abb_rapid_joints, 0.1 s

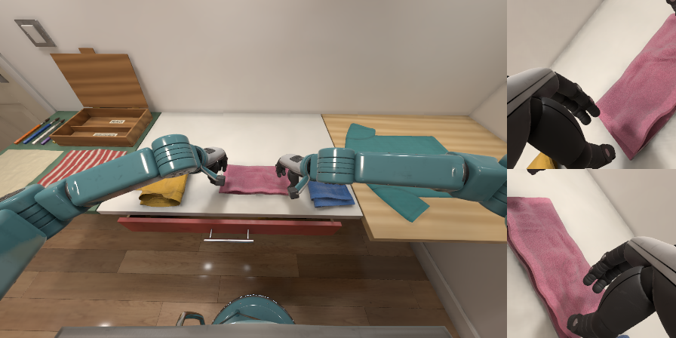R joints 85 44 -94 122 35 -64 68, 493 -103 183, 6 2 -100, 92 38 7, 41, tips 15 19 124, 21 75 126, 4 75 125. L joints 66 38 -67 122 33 -84 59, 502 108 203, 4 0 -100, -97 24 -4, 39, tips 15 -20 124, 21 -74 125, 4 -74 125. Torso joints 243. Base. Head 0 50. Camera 172 0 624, 64 0 -77, 0 -100 0
T_ROB_R: MoveAbsJ [85.4,43.8,-93.8,122.2,35.4,-64.4,67.8], vmax, fine, tool0;
T_ROB_R: g_MoveTo 41.2;
T_ROB_R: Set_thumb [14.6,18.8,124.4];
T_ROB_R: Set_index [21.4,74.7,125.5];
T_ROB_R: Set_middle [4.0,75.2,125.1];
T_ROB_L: MoveAbsJ [65.9,38.0,-66.6,121.6,32.9,-83.9,58.9], vmax, fine, tool0;
T_ROB_L: g_MoveTo 38.8;
T_ROB_L: Set_thumb [14.8,-20.0,124.2];
T_ROB_L: Set_index [21.4,-73.7,125.3];
T_ROB_L: Set_middle [4.4,-73.8,125.1];
Set_torso [242.9];
Set_base [0.0,0.0,0.0];
Set_head [-0.1,50.0];

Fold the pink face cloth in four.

T_ROB_R: MoveAbsJ [90.0,47.4,-94.2,119.4,48.0,-56.7,53.1], vmax, fine, tool0;
T_ROB_R: g_MoveTo 45.3;
T_ROB_R: Set_thumb [14.7,16.8,124.4];
T_ROB_R: Set_index [21.4,77.1,125.5];
T_ROB_R: Set_middle [4.1,77.1,125.1];
T_ROB_L: MoveAbsJ [67.8,42.7,-63.3,122.1,40.9,-83.1,53.8], vmax, fine, tool0;
T_ROB_L: g_MoveTo 39.7;
T_ROB_L: Set_thumb [15.0,-20.3,124.2];
T_ROB_L: Set_index [21.4,-74.7,125.3];
T_ROB_L: Set_middle [4.4,-74.7,125.0];
Set_base [0.1,-0.2,0.0];
